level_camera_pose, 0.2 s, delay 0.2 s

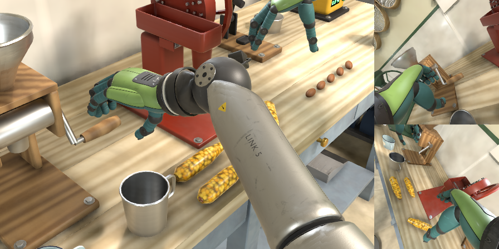R 197 373 814, 0 100 0, -99 0 11, 96, tips 15 -12 123, 21 106 124, 4 106 125, -13 107 122, -28 104 102. L -98 398 585, -38 89 26, 74 46 -50, 52, tips 15 -13 124, 21 -80 125, 4 -80 125, -12 -81 122, -28 -83 109. Camera 605, 0 57 82, 100 0 0
R549593453500600500401500511096t500500500i500500500m500500500r500500500l500500500 L475599396462589526574546450052t500500500i500500500m500500500r500500500l500500500

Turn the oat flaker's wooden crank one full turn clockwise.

L475597414466591525569542441052t499500500
